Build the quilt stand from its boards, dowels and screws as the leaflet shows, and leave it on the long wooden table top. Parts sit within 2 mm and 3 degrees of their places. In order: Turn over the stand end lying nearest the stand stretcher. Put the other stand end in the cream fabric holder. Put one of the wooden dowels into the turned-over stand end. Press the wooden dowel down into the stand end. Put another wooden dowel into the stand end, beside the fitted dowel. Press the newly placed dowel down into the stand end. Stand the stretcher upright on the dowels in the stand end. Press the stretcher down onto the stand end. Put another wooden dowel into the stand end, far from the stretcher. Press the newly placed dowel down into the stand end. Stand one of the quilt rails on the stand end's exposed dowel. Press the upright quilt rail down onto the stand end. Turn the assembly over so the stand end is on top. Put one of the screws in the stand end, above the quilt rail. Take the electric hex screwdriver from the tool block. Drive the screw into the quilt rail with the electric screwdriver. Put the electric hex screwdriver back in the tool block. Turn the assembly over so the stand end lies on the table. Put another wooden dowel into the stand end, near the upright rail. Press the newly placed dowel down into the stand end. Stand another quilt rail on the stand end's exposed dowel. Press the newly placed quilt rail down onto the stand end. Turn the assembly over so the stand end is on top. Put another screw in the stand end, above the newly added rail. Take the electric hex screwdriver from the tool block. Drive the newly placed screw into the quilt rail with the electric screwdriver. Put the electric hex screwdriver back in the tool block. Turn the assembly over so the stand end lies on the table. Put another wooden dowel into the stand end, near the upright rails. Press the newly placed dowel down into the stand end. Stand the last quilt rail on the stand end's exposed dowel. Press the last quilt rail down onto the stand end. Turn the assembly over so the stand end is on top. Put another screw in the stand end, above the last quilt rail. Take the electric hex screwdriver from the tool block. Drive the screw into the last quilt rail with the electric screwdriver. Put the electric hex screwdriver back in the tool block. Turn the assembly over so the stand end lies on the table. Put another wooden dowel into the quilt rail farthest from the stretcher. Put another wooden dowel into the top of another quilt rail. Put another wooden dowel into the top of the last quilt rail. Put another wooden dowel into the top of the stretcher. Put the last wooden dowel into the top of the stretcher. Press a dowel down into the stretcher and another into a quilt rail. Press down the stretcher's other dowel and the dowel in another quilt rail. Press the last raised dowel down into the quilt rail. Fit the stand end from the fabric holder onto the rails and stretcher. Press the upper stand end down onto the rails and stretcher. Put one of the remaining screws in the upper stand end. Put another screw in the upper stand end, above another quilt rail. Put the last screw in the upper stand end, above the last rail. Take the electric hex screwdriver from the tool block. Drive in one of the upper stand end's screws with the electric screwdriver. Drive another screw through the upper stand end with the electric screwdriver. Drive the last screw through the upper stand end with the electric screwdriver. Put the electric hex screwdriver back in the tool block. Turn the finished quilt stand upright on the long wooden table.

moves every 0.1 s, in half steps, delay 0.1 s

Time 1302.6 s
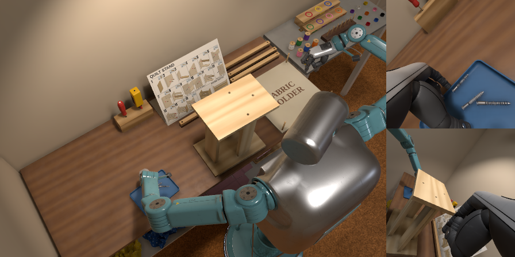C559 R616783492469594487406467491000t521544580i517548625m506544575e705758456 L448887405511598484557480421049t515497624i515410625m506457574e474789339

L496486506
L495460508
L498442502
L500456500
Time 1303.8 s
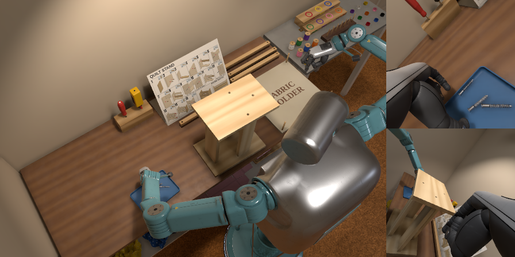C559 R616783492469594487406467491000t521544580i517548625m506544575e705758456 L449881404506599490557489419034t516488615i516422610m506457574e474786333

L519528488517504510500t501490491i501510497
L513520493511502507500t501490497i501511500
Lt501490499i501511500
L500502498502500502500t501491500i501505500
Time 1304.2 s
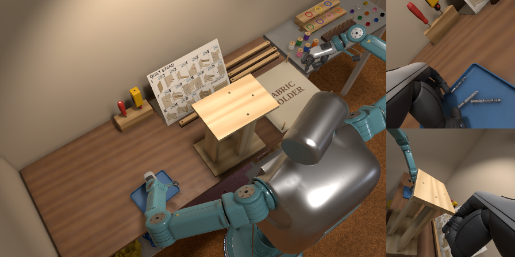C559 R617783491469594487406467491000t521544580i517548625m506544575e705758456 L452886403501600499556499417016t517476607i517434608m506457574e476791328

Li501504500
Lt500495500i500502500
Lt499503499i500504499
Lt500495496i502511495m500500498
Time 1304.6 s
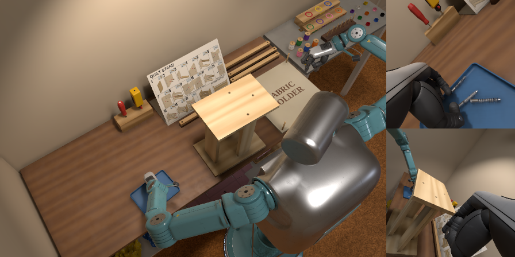C559 R616783491469594487406467491000t521544580i517548625m506544575e705758456 L452885403500600500556500417008t517470607i518438608m506457574e476791328

Lt500499500i500501500m500500501
Lt501495499i501503499m500500499
Lt501501502i499494503m500500501
Lt500501501i499496501
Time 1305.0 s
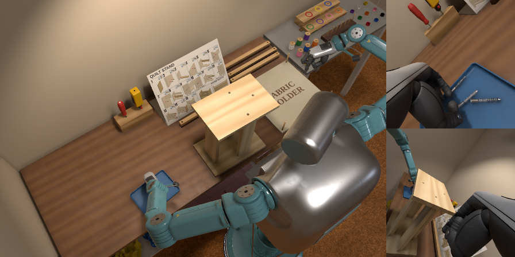C559 R616783491469594487406467491000t521544580i517548625m506544575e705758456 L452885403500600500556500417003t518467605i519442607m506457573e476791328

hold
hold
hold
L502516500
L502530502
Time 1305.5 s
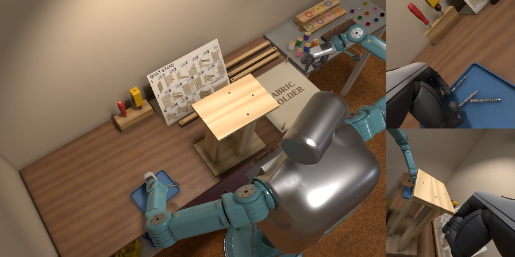C559 R617783492469594487406467491000t521544580i517548625m506544575e705758456 L452886403500600500556500417006t518468606i518438607m506457574e476791328

L502536502
L500532502502500500500
L502524500
L500514500
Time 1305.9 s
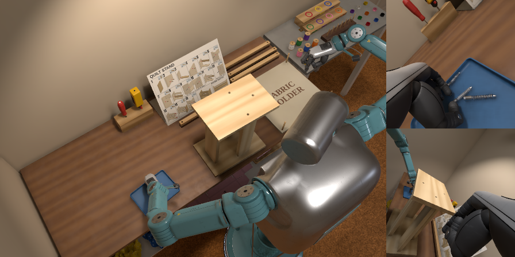C559 R616783492469594487406467491000t521544580i517548625m506544575e705758456 L452893403500600500556500417006t518468606i518438607m506457574e477796330

L500506500
L500502500
hold
hold
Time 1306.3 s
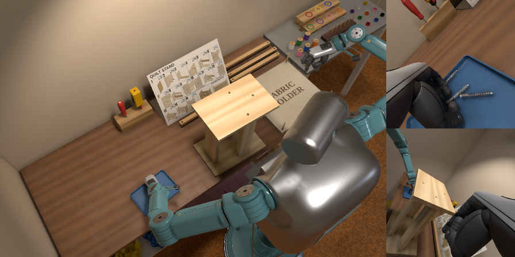C559 R617783492469594487406467491000t521544580i517548625m506544575e705758456 L452894403500600500556500417006t517468606i518438607m506457574e477796331

hold
L500502500i500500501
hold
hold
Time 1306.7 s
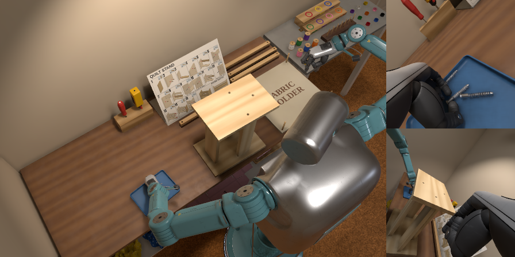C559 R617783492469594487406467491000t521544580i517548625m506544575e705758456 L452894403500600500556500417006t517468606i518438607m506457574e477796331

hold
hold
Lt500495500i500505500
hold
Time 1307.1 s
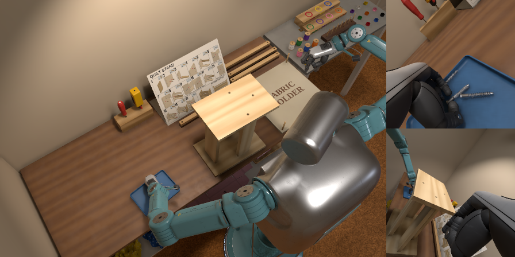C559 R617783492469594487406467491000t521544580i517548625m506544575e705758456 L452894403500600501556500417005t517468606i518439608m506457574e477796331

hold
Lt500498500i500505500
hold
Lt500499500i500504500
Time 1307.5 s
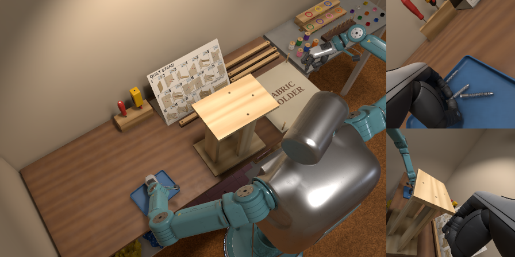C559 R617783492469594487406467491000t521544580i517548625m506544575e705758456 L452894403500600501556500417000t518463607i519444608m506457574e477796331

Lt500501499i500500499
Lt500499498i500502499m500500498
Lm500500497
Lt501497499i501503500m500500497
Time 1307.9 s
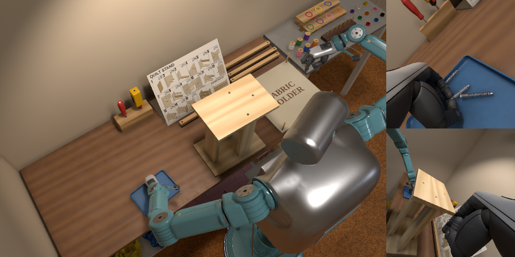C559 R617783492469594487406467491000t521544580i517548625m506544575e705758456 L452894403500600500556500417000t517464606i519445607m506457573e477797331

Lm500500497
Li500503499m500500497
Lt500497499m500500497
Li500503499m500500497
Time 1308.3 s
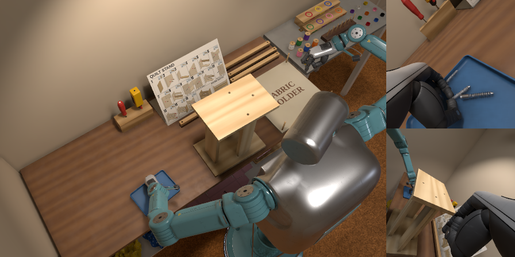C559 R617783491469594487406467491000t521544580i517548625m506544575e705758456 L452894403500600500556500417000t518463606i519447607m506457569e477796331

L500498500m500499498
L500494500m500499500
L500488500m500500502
L500482500
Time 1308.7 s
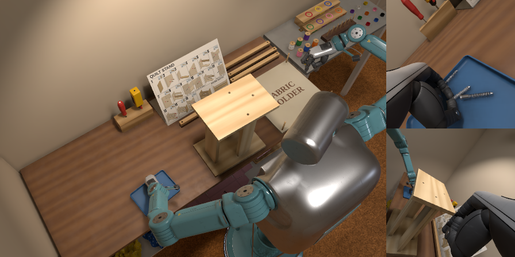C559 R616783492469594487406467491000t521544580i517548625m506544575e705758456 L452893403500600500556500417000t518463606i519447608m506456567e477796330

L500478500
L500476500
L500474500
L500476500
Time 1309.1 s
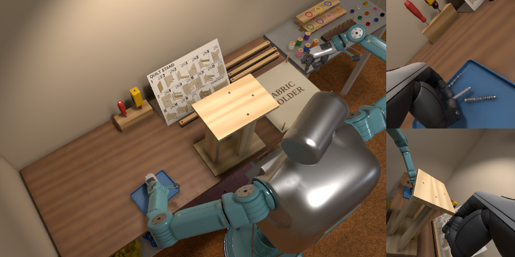C559 R616783492469594487406467491000t521544580i517548625m506544575e705758456 L452889403500600500556500417000t517463606i519447608m506457569e476793328

L500484500
hold
hold
hold
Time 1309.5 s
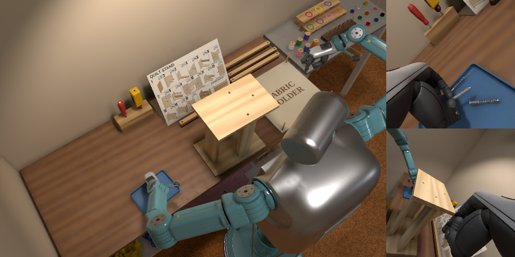C559 R616783492469594487406467491000t521544580i517548625m506544575e705758456 L452886403500600500556500417000t517463606i519447608m506457569e476791327

R497494484502498502500 L501486516502506504500
R495488463501494506500 L503472534505512506500
R493482439501490508500 L505454555507518511500
R488478425501486510500 L508444569509524515500
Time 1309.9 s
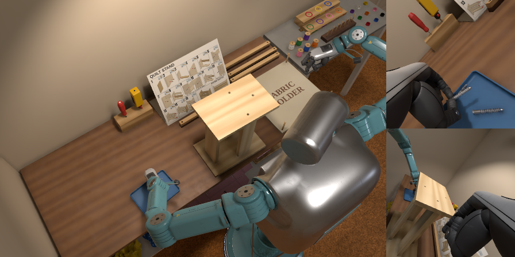C559 R615780482465593486408463486000t521544580i517548625m506544575e707754452 L453879412494600504547506412000t517463606i519447608m506457569e475790329

R485476416501484510500 L511432579511528517500
R481476422501484510500 L513424581512530519500
R463488461501486510500 L513418579512528521500
R441500505501488508500 L518416576512528523500e492478521
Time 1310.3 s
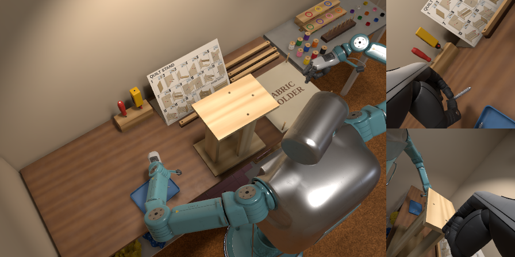C559 R611776470461591484412458476000t521544580i517548625m506544575e709752449 L455865426484598514529518406000t517463606i519447608m506457569e474787333

R426512540499490508500 L520414574512528523500e492476523
R421516555499492508500 L520414572514528523500e492474521
R419516559501492506500 L520412566514528525500
R417514557501492506500 L523408560514526527500
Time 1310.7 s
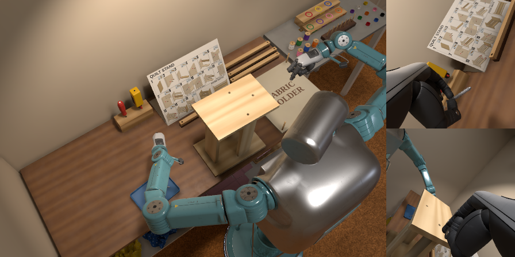C559 R595779480458589481416454470000t521544580i517548625m506544575e692776470 L459846442471592527505530405000t517463606i519447608m506457569e472782338

R415514555501492506500 L525406556512526527500
R417516553501492506500 L527404555512526527500
R428514548503492506500 L530404551514524529500
R442512539 L532404545513524531500
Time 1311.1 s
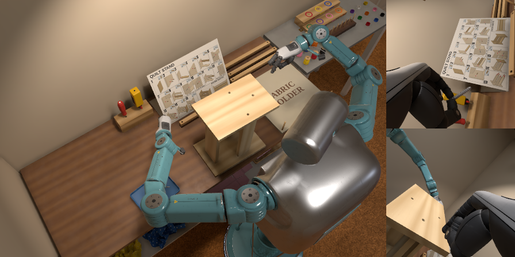C559 R578782491455587479420451465000t521544580i517548625m506544575e670786481 L464826454459581541481537409000t517463606i519447608m506457569e471777342

R462508527502498502500 L535402541515524531500t501497499i501504498m500500501
R476504518502498502500 L537400537515522531500
R487502509 L539400533513522533500e499466516
L542400530513522533500e499460514
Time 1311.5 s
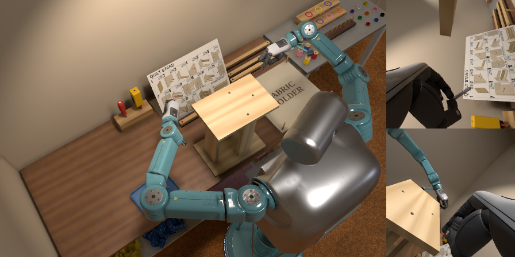C559 R571783495455587479422450463000t521544580i517548625m506544575e663786483 L471804462450565556458538418000t518463606i519447608m507457569e471771345

L544402526515520533500e499462510
L546408522515518533500
L554422523511516531500
L568444528506516527500
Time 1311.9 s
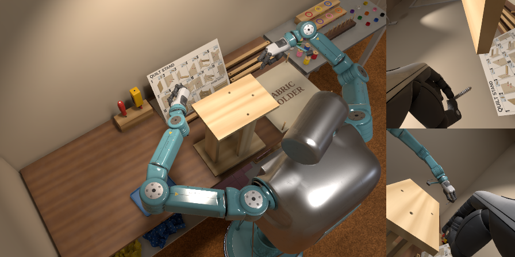C559 R571783495455587479422450463000t521544580i517548625m506544575e663786483 L483783469445545570437532429000t518463606i519447608m506457569e471764349

L585472533498512520500
L599494537495510514500
L608506533493508513500e519482578
L608508527493508515500e524476576
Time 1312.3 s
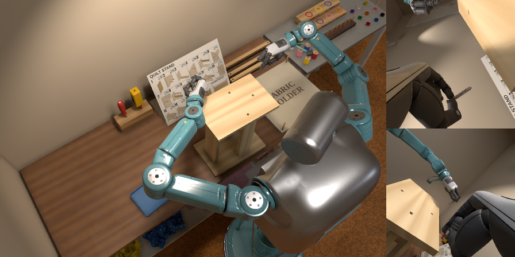C559 R571783495455587479422450463000t521544580i517548625m506544575e663786483 L501781475445541572429523433000t518463606i519447608m506457569e473760362

L611506522495508516500
L613504516494506518500
L616504508496506518500
L616502502498508520500
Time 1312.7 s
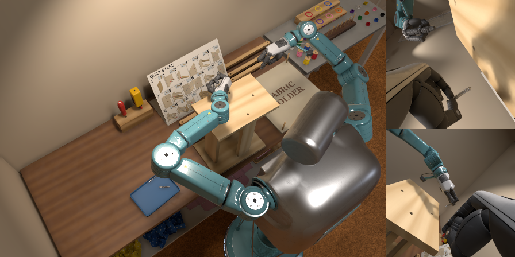C559 R571783495455587479422450463000t521544580i517548625m506544575e663786483 L524782479443537574424511436000t518463606i519447608m506457569e481756378

L615502494500508520500e554480575
L613500488502506522500e560476573
L610502479504506522500e564482570
L603506475504506520500e567490564
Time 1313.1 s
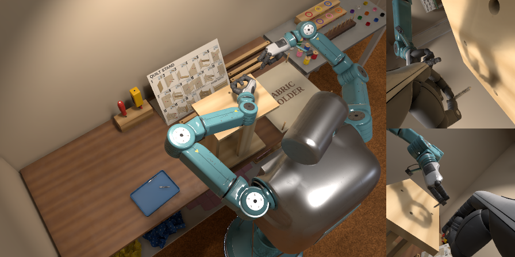C559 R571783495455587479422450463000t521544580i517548625m506544575e663787483 L551782476442526577420498440000t518463606i519447608m506457569e493752394

L578514479505506516500e554498549
L550526484503504510500
L525528492502502504500
L510524497
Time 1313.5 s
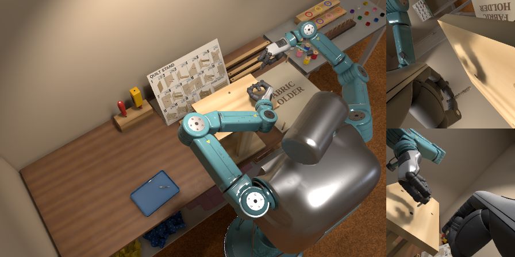C559 R571783495455587479422450463000t521544580i517548625m506544575e663786483 L560786473442520579419494442000t518463606i519447608m506457569e501754402

L502514500
hold
hold
L500500500500500502500
hold
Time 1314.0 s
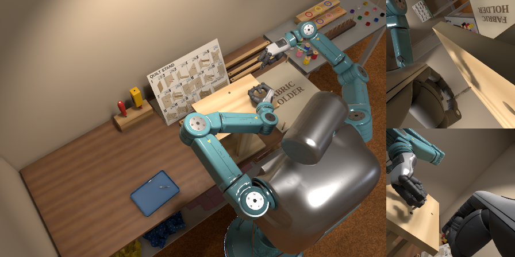C559 R571783495455587479422450463000t521544580i517548625m506544575e663786483 L561788473442520579419494442000t518463606i519447608m506457569e502755402

hold
L502500500510500497500
L502502498519500494500
L504504498521500494500
